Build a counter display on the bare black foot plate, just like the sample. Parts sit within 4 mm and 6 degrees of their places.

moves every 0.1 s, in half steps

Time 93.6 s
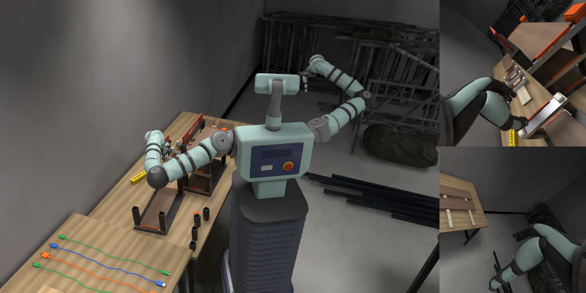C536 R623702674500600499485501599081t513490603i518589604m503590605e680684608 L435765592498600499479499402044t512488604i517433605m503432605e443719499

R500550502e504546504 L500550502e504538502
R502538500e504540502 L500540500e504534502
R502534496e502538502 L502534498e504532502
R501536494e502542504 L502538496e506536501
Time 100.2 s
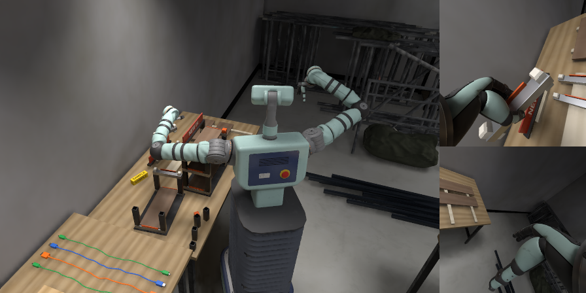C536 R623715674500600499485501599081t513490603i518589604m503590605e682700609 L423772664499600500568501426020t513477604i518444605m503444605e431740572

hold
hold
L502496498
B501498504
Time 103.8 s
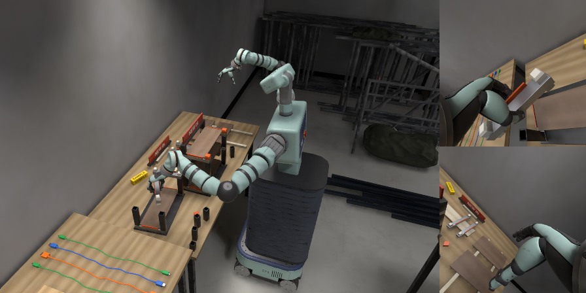C536 R515715720501600500406501533081t513490603i518589604m503590605e600700742 L430772539500600500597500525020t512477604i518444605m503443605e515740503

hold
Lt502486496i499510497
hold
hold
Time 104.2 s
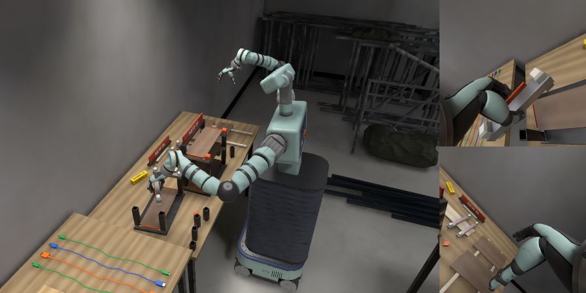C536 R516715720501600500406501533081t513490603i518589604m503590605e600700742 L430772539500600500597501525020t513477604i517444605m503444605e515740503

L498498496500490500500
L493502491500476500500
L486510485500458500500
L480516478500442500500
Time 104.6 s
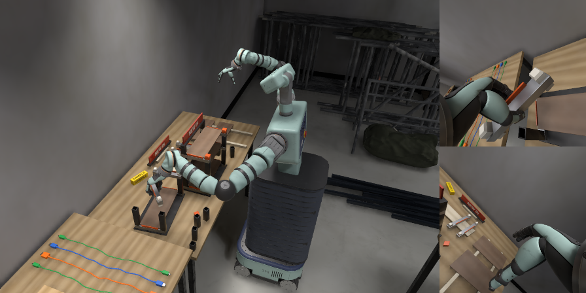C536 R516715720501600500406501533081t513490603i518589604m503590605e600700742 L428775536500600500588500547020t513477604i517444605m503444605e512741506

L475518474500432502500
L475518472498430502500
L475516474498430500500
L477516474500430500500
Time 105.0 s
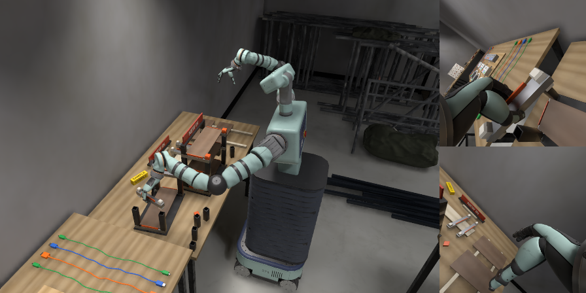C536 R515715720501600500406501533081t513490603i518589604m503590605e600700742 L421780530500600500552500585020t513477604i517444605m503444605e504744517

L480522478498438502500
L484526481498450502500
L491520487498468500500
L499510494498486500500
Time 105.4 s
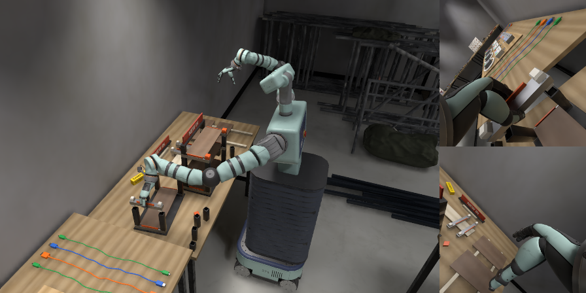C536 R515715720501600500406501533081t513490603i518589604m503590605e600700742 L418785527501600499523501597020t513477604i517444605m503444605e497745530

L504502498
L504498500
hold
hold
L502496502
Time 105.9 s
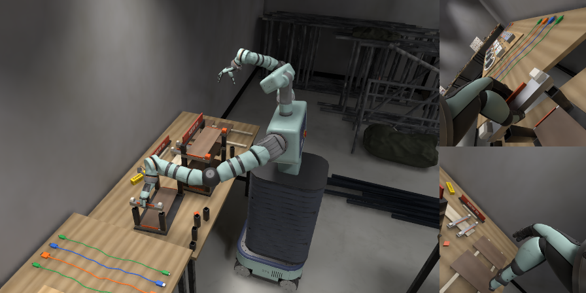C536 R516715720500600500406501533081t513490603i518589604m503590605e600700742 L418786527500600499523501597020t513477604i517444605m503444605e497745530

hold
hold
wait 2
L504494500
L506494499
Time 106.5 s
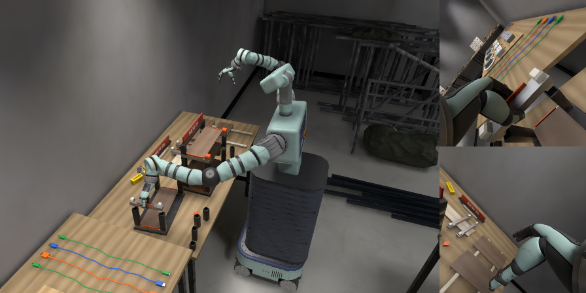C536 R516715720501600500406501533081t513490603i518589604m503590605e600700742 L418786527500600499523501597020t513477604i517444605m503444605e497745531

hold
hold
Lt500486496m501504499
L504496500
L504500502
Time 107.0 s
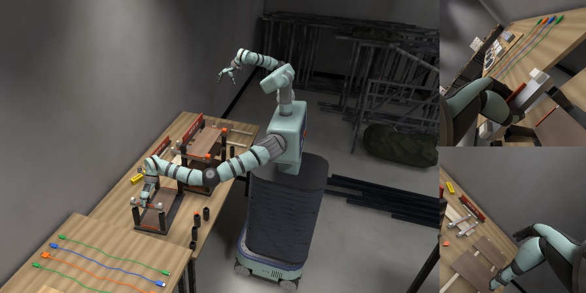C536 R515715720501600500406501533081t513490603i518589604m503590605e600700742 L418786527500600499523501597021t513477604i517444605m504443605e497745530

L506502501
L506502499502502498500
L506504499
L504506500500500500500
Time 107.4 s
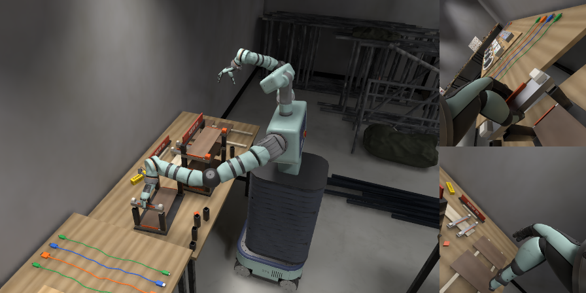C536 R515715720501600500406501533081t513490603i518589604m503590605e600700742 L419788527501600500524500597021t512477604i517444605m504443605e497746530

L504506500
L504504500
L504504502
L502504502
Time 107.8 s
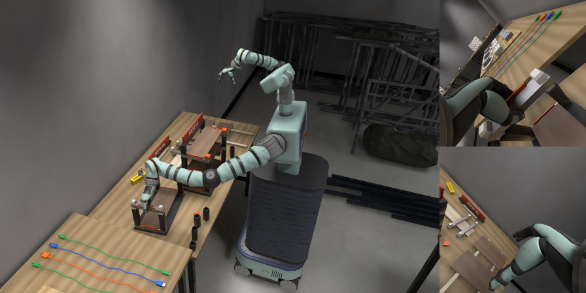C536 R515715720501600500406501533081t513490603i518589604m503590605e600700742 L419790527501600499523500597021t512477604i517444605m504443605e497747530

L502506500
L504506500
L504506500
L502504500
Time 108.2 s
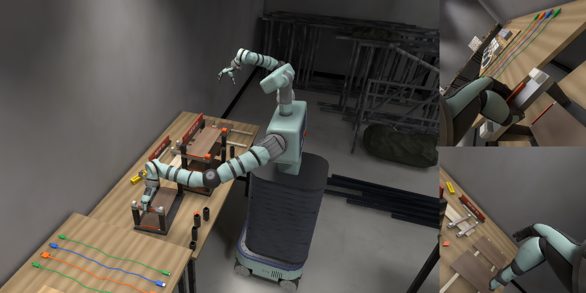C536 R515715720501600500406501533081t513490603i518589604m503590605e600700742 L419793527501600499523500597021t512477604i517444605m504443605e497748531

L504502500
hold
Lt502486496
hold
L502496500t502487496i500509497
Lt500494498i500504499m500502499
Lt499500500i500499500m500499500
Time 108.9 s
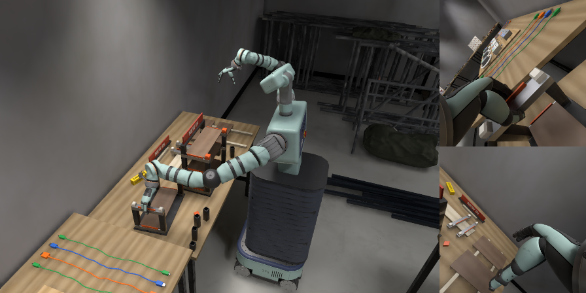C536 R516715720501600500406501533081t513490603i518589604m503590605e600700742 L419794527501600499523500597022t513477604i518444605m504443605e497748531

Lt500501500
Lt500501500i500498500m500498500
Lt500502500i500498500m500497500
Lt500503500i500497500m500496500
Lm500498500
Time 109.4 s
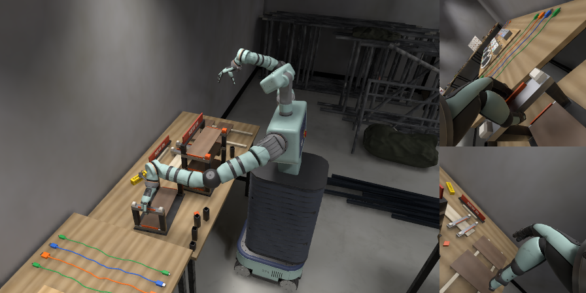C536 R516715720501600500406501533081t513490603i518589604m503590605e600700742 L419794527501600499523500597028t513480604i518440605m504439605e497748531

Lt500502500
hold
Lt500501500i500499500
L504478500t500507500i500494500m500494500
L504452502t500507500i500493500
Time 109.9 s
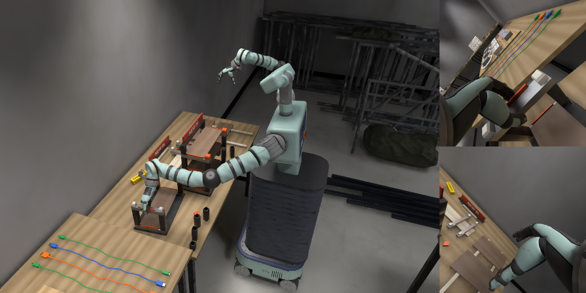C536 R515715720501600500406501533081t513490603i518589604m503590605e600700742 L419791527501600499523500597036t513485604i518436605m504436605e497747531

L515438511500506498500t500506500
L530434521498516496500
L537452526497520494500
L537476528499520494500e512502477
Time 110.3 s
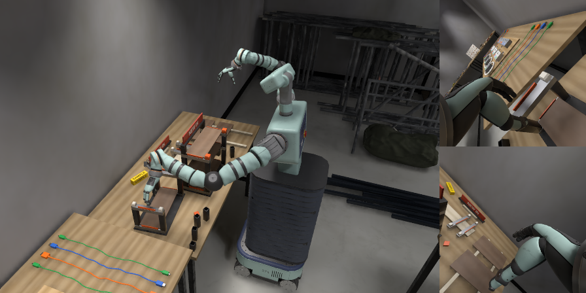C536 R516715720500600500406501533081t513490603i518589604m503590605e600700742 L424780532503600498534501594044t513489604i518432605m504433605e499747525

L542490536499524492500
L551492543497530490500
L550496541495530490500
L543496530497526492500
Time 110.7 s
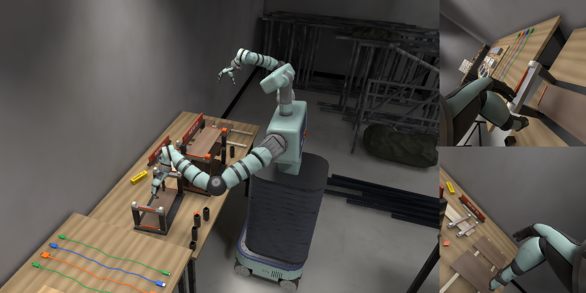C536 R516715720501600500406501533081t513490603i518589604m503590605e600700742 L434779540508600494553501585044t513489604i518432605m504433605e503748520

L542498516497526492500
L542500502495530492500
L541500488495532492500
L538498480495530492500
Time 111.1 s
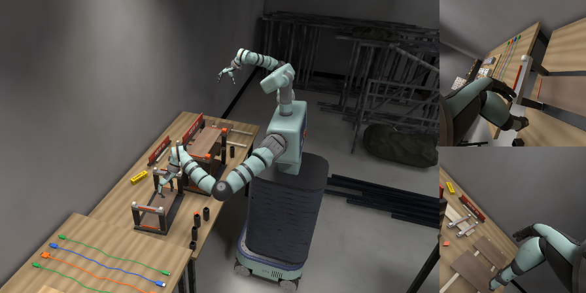C536 R516715720501600500406501533081t513490603i518589604m503590605e600700742 L443779539510599488571501570044t513489604i518432605m504433605e509749512

L532498479495526492500
L528500481495524494500
L528502481494522497500
L528506479494524497500
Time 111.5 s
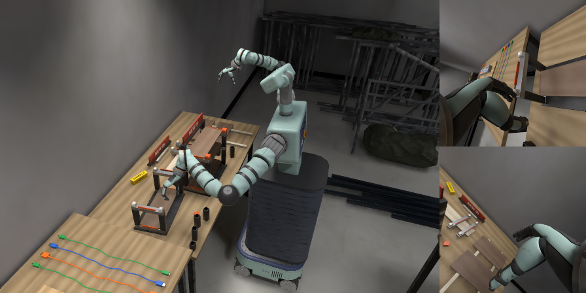C536 R516715720501600500406501533081t513490603i518589604m503590605e600700742 L449780535511598482583501556044t513489604i518432605m504433605e516747504

L532516477493526495500
L538524474493530495500
L551536465489542495500
L566552455485554495500e589488443
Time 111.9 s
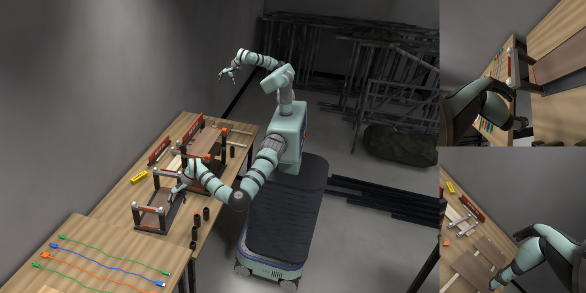C536 R515715720501600500406501533081t513490603i518589604m503590605e600700742 L458787528508596472595501530044t513489604i518432605m504433605e527746495

L573560450483560496500e603478442
L575564448481562496500
L570560453484558498500
L561552462488548499500
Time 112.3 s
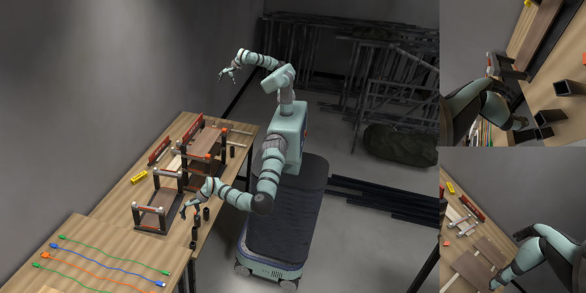C536 R516715720500600500406501533081t513490603i518589604m503590605e600700742 L473800517494591459599501486044t513489604i518432605m504433605e549739484

L540536474492532501500
L519518488496514500500
L508506497498504500500
L504502500
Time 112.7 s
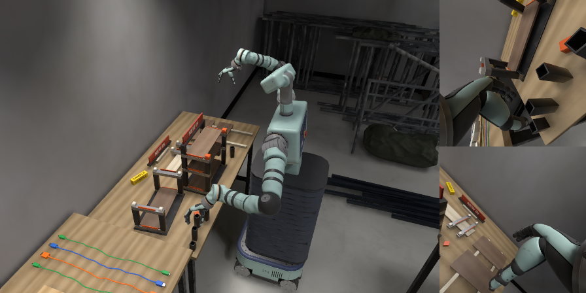C536 R515715720501600500406501533081t513490603i518589604m503590605e600700742 L476804514489590457597501475044t513489604i518432605m504433605e556738482

hold
L502498498
hold
L502498500
hold
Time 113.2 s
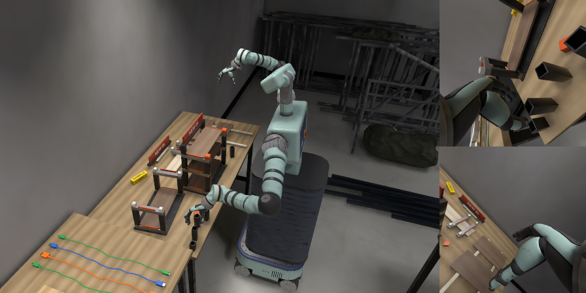C536 R516715720501600500406501533081t513490603i518589604m503590605e600700742 L476805514489590457597500476044t513489604i518432605m504433605e557738482

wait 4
L500498500
hold
hold
L502512500t500498500i500501500m500501500
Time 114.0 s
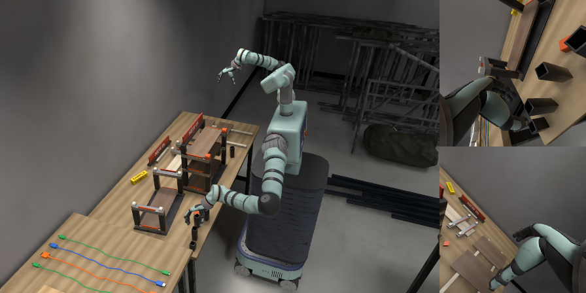C536 R516715720501600500406501533081t513490603i518589604m503590605e600700742 L476805514489590457597500476044t513489604i518432605m504433605e556738482

L502530500
L502540500t500494500i500504500m500502500
L502542500t500498500i500502500m500502500
L502538500t500497500i500502500
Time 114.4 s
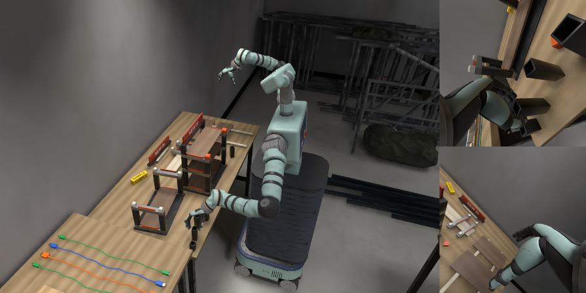C536 R516715720500600500406501533081t513490603i518589604m503590605e600700742 L476812514489590457597500476039t513485604i518435605m504434605e557745483

L502532500t501492499i500505499m500504499
L502518500t500496500i500505500m500505500
Lt500492500i500509500m500510500
Lt499491500i500511500m500511500
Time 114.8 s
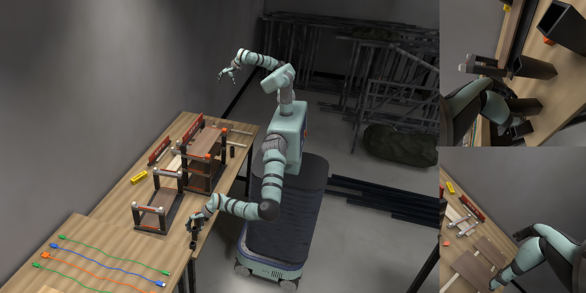C536 R516715720500600500406501533081t513490603i518589604m503590605e600700742 L476818514489590457597500475027t513480604i518441605m504441605e557749485

Lt500498500i500501500m499500500
Lt501493498i500502499m500498499
Lt501486495i500505497m500500498
Li500508497m500503498
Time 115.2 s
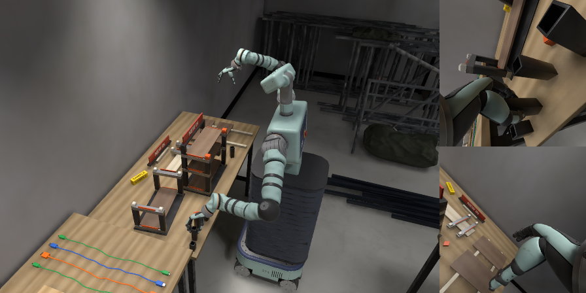C536 R516715720501600500406501533081t513490603i518589604m503590605e600700742 L476818514489590458597500476022t513476604i518443605m504442605e557749485

Lt501487496i499511497m500507498
hold
Lm500506499
hold
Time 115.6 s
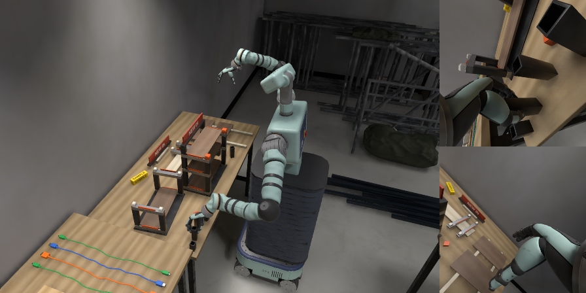C536 R516715720501600500406501533081t513490603i518589604m503590605e600700742 L476818514489590458597500476020t513476604i517443605m503443605e557749485

hold
L502472502
L498446504
L478424516e465450493
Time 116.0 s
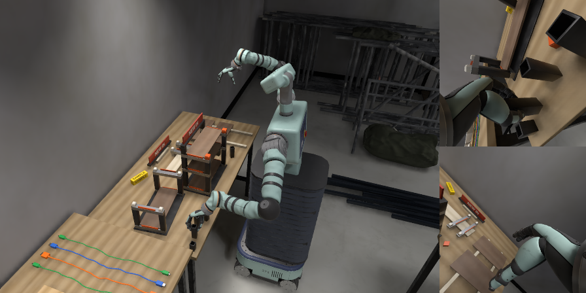C536 R516715720501600500406501533081t513490603i518589604m503590605e600700742 L476813514489590458597501476020t513476604i517443605m503443605e557746484

L455410531
L434412543
L421422552500498500500
L415428555
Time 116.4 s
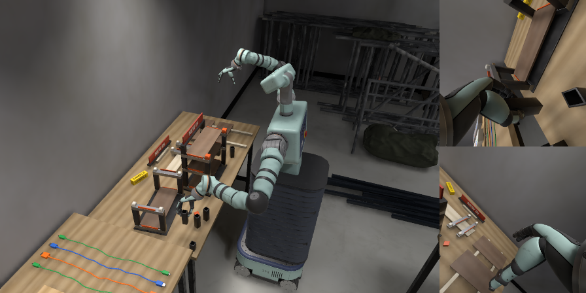C536 R515715720501600500406501533081t513490603i518589604m503590605e600700742 L462796523489590457597500476020t513476604i517444605m503443605e542739486

L415430555
L415434555
L419440554
L434452545500500502500
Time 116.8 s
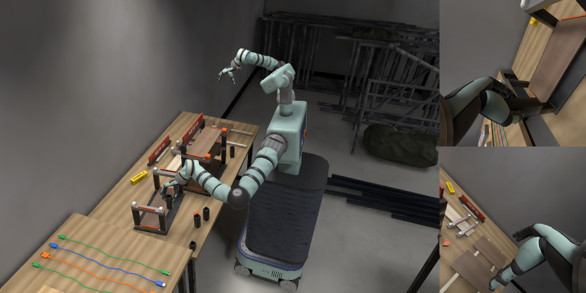C536 R515715720501600500406501533081t513490603i518589604m503590605e600700742 L443782535490590457597499477020t513476604i517444605m503443605e524743496

L449466535
L457472528
L454470523
L437464516
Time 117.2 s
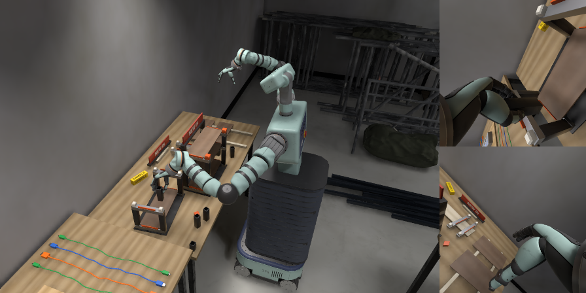C536 R516715720500600500406501533081t513490603i518589604m503590605e600700742 L432776542490590457597500477020t513476604i517444605m503443605e514745505

L423460512500500502500
L434464499
L452474485
L457478472
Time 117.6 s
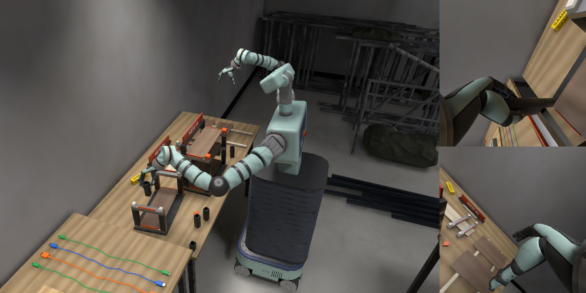C536 R515715720501600500406501533081t513490603i518589604m503590605e600700742 L417770542490590457597500477020t513476604i517443605m503443605e505744515

L452478465500498502500
L452482465
L457490468
L463504474
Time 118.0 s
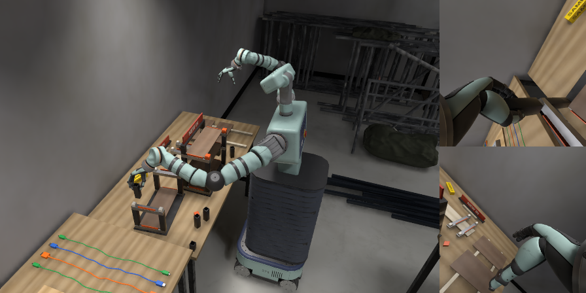C536 R516715720500600500406501533081t513490603i518589604m503590605e600700742 L407767534491590457598500478020t513476604i517443605m503443605e500741520

L472512477
L484512485
L495506494
L502502498
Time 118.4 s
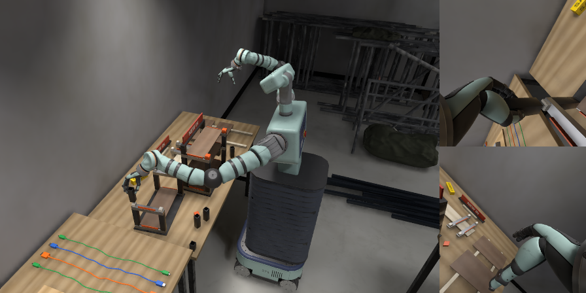C536 R515715720501600500406501533081t513490603i518589604m503590605e600700742 L402770531490590457597500478020t513476604i517444605m503443605e499740524

L504500500500500502500
hold
Lt500486496
hold
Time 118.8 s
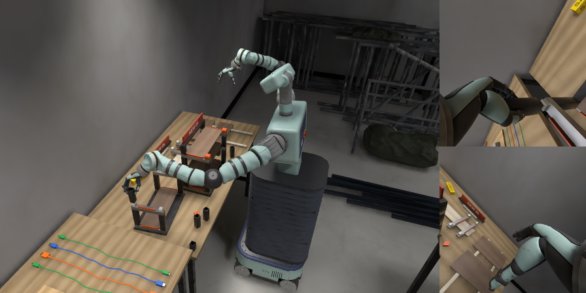C536 R516715720501600500406501533081t513490603i518589604m503590605e600700742 L402770531490590457597501478020t513476604i517444605m503443605e499741523

hold
L504498500
L504500500498500502500
L504502502496500502500
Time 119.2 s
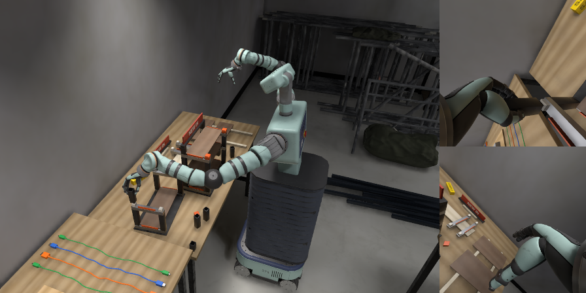C536 R516715720501600500406501533081t513490603i518589604m503590605e600700742 L402771531489590457597501478020t513476604i517444605m503443605e499741523

L504502502
L502504502
L502506500
L504506500
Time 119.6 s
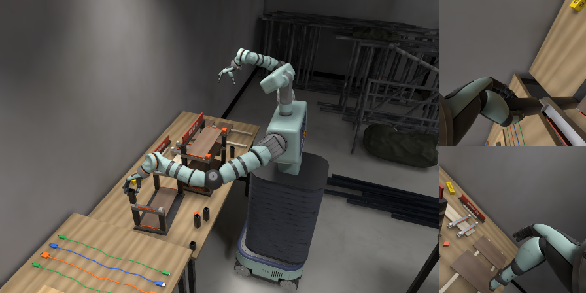C536 R516715720501600500406501533081t513490603i518589604m503590605e600700742 L402773531489589456597501478020t513476604i517444605m503443605e499742523

L504506502
L502506502
L502506500
L504506500
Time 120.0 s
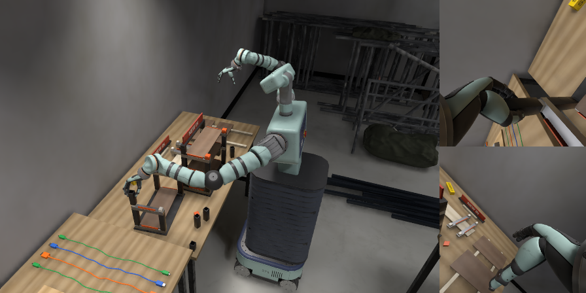C536 R516715720501600500406501533081t513490603i518589604m503590605e600700742 L402775532489589456597501478020t513476604i517444605m503443605e499743523

L504506500
L502506500
L502508500
hold
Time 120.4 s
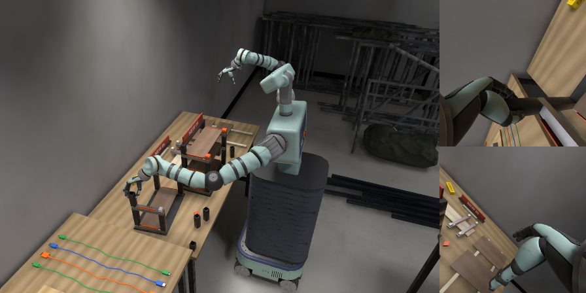C536 R516715720501600500406501533081t513490603i518589604m503590605e600700742 L402777532489589456597501478020t513476604i517444605m503443605e500744523

L504500500
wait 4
Lt500489497i500507498m500504499
Lt500496499i500502499m500501499
Lt500501500i500499500m500499500
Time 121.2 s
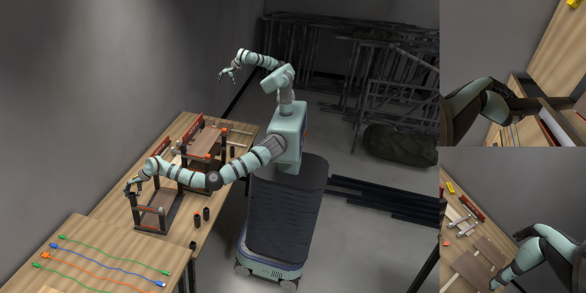C536 R516715720501600500406501533081t513490603i518589604m503590605e600700742 L402778532489589456597501478021t512477604i517443605m503443605e500744523

Lt500501500i500499500m500499500
Lt500502500i500498500m500498500
Lt500502500i500498500m500497500
Lt500502500i500498500
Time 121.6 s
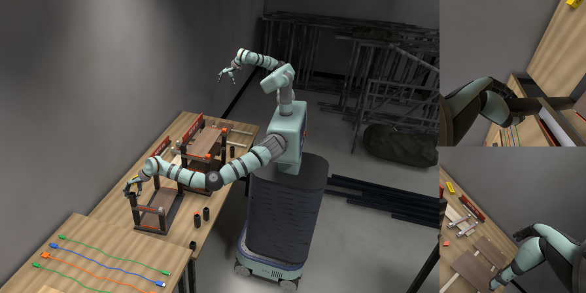C536 R516715720501600500406501533081t513490603i518589604m503590605e600700742 L402778532489589456597501478026t512479604i517441605m503441605e500744523

Lt500502500i500499500m500499500
L502492500t500504500i500498500m500498500
L502468500t501509500i500493500m500493500
L504444500
